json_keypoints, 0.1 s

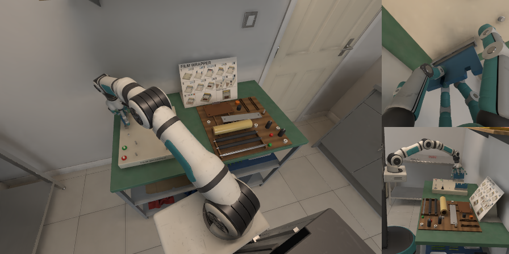R 803 212 140, 26 -6 -96, 24 97 0, 4, tips 0 -9 146, 89 -29 145, 6 8 146, -6 8 146, -89 -29 145. Base. Camera 13 154 818, 57 -29 -77, -45 -89 0
{"arm": {"points": [772.4, 219.2, 255.6, 800.5, 200.0, 139.9, 806.3, 223.4, 139.9], "thumb": [0.0, -9.3, 145.8], "index": [89.1, -28.8, 144.7], "middle": [5.8, 8.4, 146.2], "ring": [-6.4, 8.5, 145.7], "little": [-88.8, -28.7, 145.1]}, "base": [0.0, 0.0, 0.000]}

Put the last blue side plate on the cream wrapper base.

{"arm": {"points": [772.2, 218.6, 254.7, 799.8, 197.0, 139.0, 806.8, 225.3, 139.1], "thumb": [0.0, 13.9, 128.7], "index": [89.2, -28.8, 144.7], "middle": [-6.3, -11.4, 131.0], "ring": [5.3, -9.8, 130.8], "little": [-88.9, -28.8, 145.0]}, "base": [0.0, -0.1, 0.000]}
